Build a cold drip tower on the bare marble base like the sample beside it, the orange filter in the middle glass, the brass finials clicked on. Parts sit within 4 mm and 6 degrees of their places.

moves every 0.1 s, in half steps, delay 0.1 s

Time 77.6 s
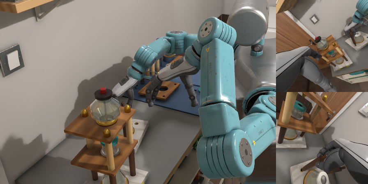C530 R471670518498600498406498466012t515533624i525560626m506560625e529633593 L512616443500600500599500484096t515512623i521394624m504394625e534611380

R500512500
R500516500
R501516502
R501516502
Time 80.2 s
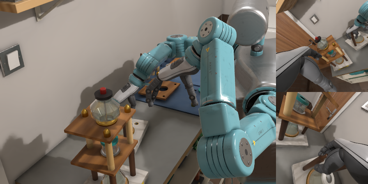C530 R472677519498600497406497466030t515525625i524570626m506569625e529637594 L512616443500600500599500484096t515512623i521394624m504394625e534611380

R500444500e496464500
R500434504t500498500i500501500m500502500e498462501
R503432524t500497500i500503500m500503500e509464515
R507440550m500503500
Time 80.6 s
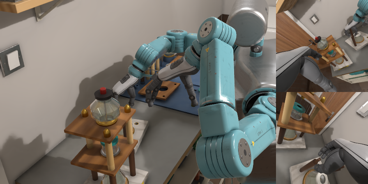C530 R472665520498600497406497466031t515524624i524570626m506570625e529629595 L512616443500600500599500484096t515512623i521394624m504394625e534611381

R508464579
R510488599
R514500608
R514500608
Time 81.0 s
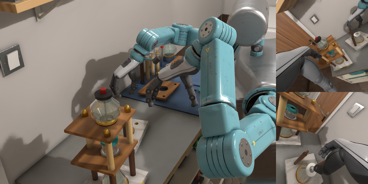C530 R474659537498600497406497466036t515522624i524573626m506572625e539629608 L512616443500600500599500484096t515512623i521394624m504394625e534611381

R514500608502500499500e563500562
R514500608
R513498607
R513500607
